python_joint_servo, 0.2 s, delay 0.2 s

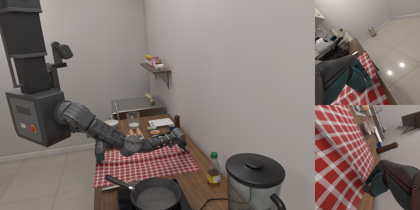R joints 31 39 -10 52 65 -47 -82, 660 -552 35, 34 -36 -87, 72 69 -1, 0, tips 15 41 123, 16 55 124, 6 46 62, -10 44 55. L joints 42 12 -80 99 76 -73 -59, 246 -121 39, -2 -2 -100, 72 69 -3, 0, tips 16 -40 123, 17 -54 124, 7 -45 63, -10 -43 56. Torso joints 391. Base. Camera -614 -1200 827, 79 54 -30, 55 -83 -5
right.servo_j([0.548, 0.681, -0.174, 0.913, 1.129, -0.814, -1.424])
right.gripper.move(0.000)
right.move_thumb(0.015, 0.041, 0.123)
right.move_index(0.016, 0.055, 0.124)
right.move_middle(0.006, 0.046, 0.062)
right.move_ring(-0.010, 0.044, 0.055)
left.servo_j([0.734, 0.214, -1.403, 1.732, 1.328, -1.273, -1.031])
left.gripper.move(0.000)
left.move_thumb(0.016, -0.040, 0.123)
left.move_index(0.017, -0.054, 0.124)
left.move_middle(0.007, -0.045, 0.063)
left.move_ring(-0.010, -0.043, 0.056)
torso.move(0.391)
base.move(0.000, 0.000, 0.000)

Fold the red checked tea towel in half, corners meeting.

right.servo_j([0.556, 0.696, -0.180, 0.958, 1.108, -0.842, -1.371])
right.move_thumb(0.016, 0.054, 0.118)
right.move_index(0.018, 0.041, 0.119)
right.move_ring(-0.010, 0.044, 0.056)
left.servo_j([0.754, 0.223, -1.382, 1.764, 1.347, -1.300, -1.010])
left.move_thumb(0.019, -0.071, 0.107)
left.move_index(0.023, -0.025, 0.107)
left.move_ring(-0.010, -0.042, 0.056)
